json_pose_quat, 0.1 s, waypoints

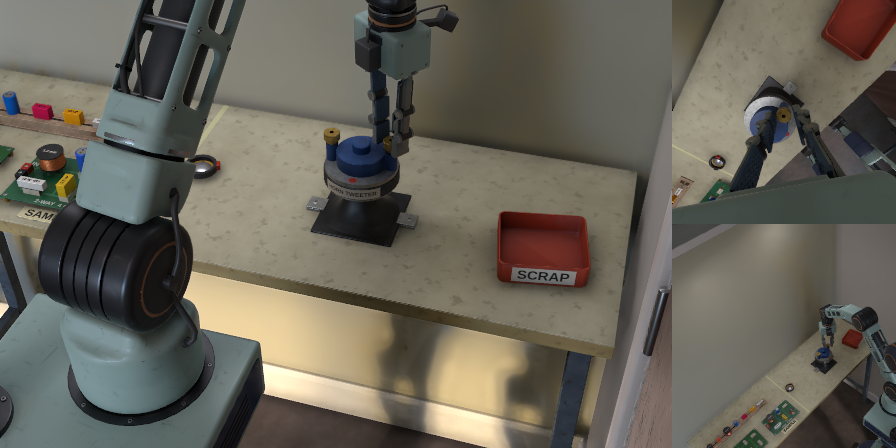R 565 -122 159, 0 0 -100, -60 -80 0, 31. Base. Camera -527 -402 944, 72 24 -64, 30 -95 -2
{"arm": {"position": [0.565, -0.122, 0.159], "rotation": [0.001, 0.949, -0.314, -0.001], "gripper": 0.031}, "base": [0.000, 0.000, 0.000]}

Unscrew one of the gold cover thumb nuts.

{"arm": {"rotation": [0.003, 0.773, -0.634, 0.001]}}
